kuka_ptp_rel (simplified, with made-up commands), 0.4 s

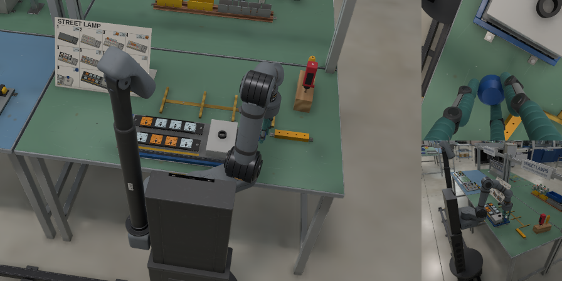R joints 54 -43 4 124 -17 61 -8, 404 -179 137, 0 -1 -100, 33 94 -1, 38. Torso joints 687. Base. Camera -782 -119 1453, 65 7 -76, 15 -99 3

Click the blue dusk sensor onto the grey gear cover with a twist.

PTP_REL {A1 -12.76, A2 -2.80, A3 -2.57, A4 3.41, A5 0.17, A6 -0.91, A7 22.18}
GRIP(29.5)
